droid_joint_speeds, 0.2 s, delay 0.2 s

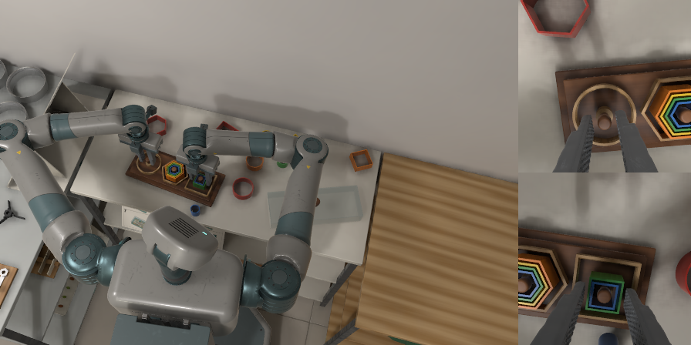R joints 80 11 -85 111 -99 97 -67, 471 49 60, 0 0 -100, -23 -97 0, 49. L joints 89 50 -95 121 86 -86 61, 515 241 61, 0 0 -100, -17 -98 0, 29. Torso joints 644. Base. Camera -227 -184 1633, 43 2 -90, 14 -99 4

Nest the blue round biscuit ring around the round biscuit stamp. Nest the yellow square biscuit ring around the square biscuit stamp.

[0.02, 0.37, 0.06, -0.03, 0.03, 0.00, -0.10, 0.61, 0.07, -0.29, -0.01, 0.35, 0.04, 0.00, 0.64, 0.78, -0.005, 0.000, 0.000, 0.00]
